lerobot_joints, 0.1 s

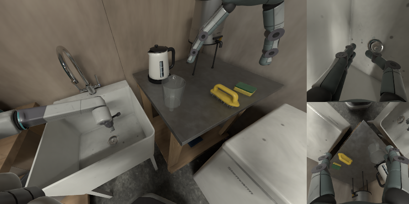R joints 153 25 -93 99 133 -100 -14, 478 -42 1239, 9 0 -100, 0 100 0, 126, tips 0 -75 146, 12 74 147, -12 74 147. L joints 119 87 -127 119 -132 72 -85, 474 484 758, 31 40 -86, -54 -67 -51, 22, tips 0 27 144, 12 -13 156, -12 -13 156. Torso joints 173. Camera 201 31 1340, 66 28 -70, 32 -94 -7
{"right_j1.pos": 153.4, "right_j2.pos": 25.4, "right_j3.pos": -93.0, "right_j4.pos": 98.7, "right_j5.pos": 133.3, "right_j6.pos": -99.6, "right_j7.pos": -14.0, "right_grip.pos": 100, "right_thumb_x.pos": 0.0, "right_thumb_y.pos": -74.9, "right_thumb_z.pos": 145.6, "right_index_x.pos": 11.5, "right_index_y.pos": 73.6, "right_index_z.pos": 146.7, "right_middle_x.pos": -11.5, "right_middle_y.pos": 73.6, "right_middle_z.pos": 146.7, "left_j1.pos": 118.9, "left_j2.pos": 86.9, "left_j3.pos": -127.4, "left_j4.pos": 119.2, "left_j5.pos": -132.3, "left_j6.pos": 72.0, "left_j7.pos": -84.7, "left_grip.pos": 18, "left_thumb_x.pos": 0.0, "left_thumb_y.pos": 26.7, "left_thumb_z.pos": 143.6, "left_index_x.pos": 11.5, "left_index_y.pos": -12.6, "left_index_z.pos": 156.2, "left_middle_x.pos": -11.5, "left_middle_y.pos": -12.6, "left_middle_z.pos": 155.9, "t1.pos": 173.1}

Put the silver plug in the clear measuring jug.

{"right_j1.pos": 154.4, "right_j2.pos": 27.2, "right_j3.pos": -93.9, "right_j4.pos": 100.4, "right_j5.pos": 133.4, "right_j6.pos": -99.1, "right_j7.pos": -14.6, "right_grip.pos": 100, "right_thumb_x.pos": 0.0, "right_thumb_y.pos": -74.9, "right_thumb_z.pos": 145.6, "right_index_x.pos": 11.5, "right_index_y.pos": 73.6, "right_index_z.pos": 146.8, "right_middle_x.pos": -11.5, "right_middle_y.pos": 73.6, "right_middle_z.pos": 146.8, "left_j1.pos": 114.6, "left_j2.pos": 89.3, "left_j3.pos": -129.9, "left_j4.pos": 116.6, "left_j5.pos": -132.0, "left_j6.pos": 62.6, "left_j7.pos": -89.4, "left_grip.pos": 17, "left_thumb_x.pos": 0.0, "left_thumb_y.pos": 26.7, "left_thumb_z.pos": 143.6, "left_index_x.pos": 11.5, "left_index_y.pos": -12.6, "left_index_z.pos": 156.2, "left_middle_x.pos": -11.5, "left_middle_y.pos": -12.1, "left_middle_z.pos": 156.7, "t1.pos": 172.7}
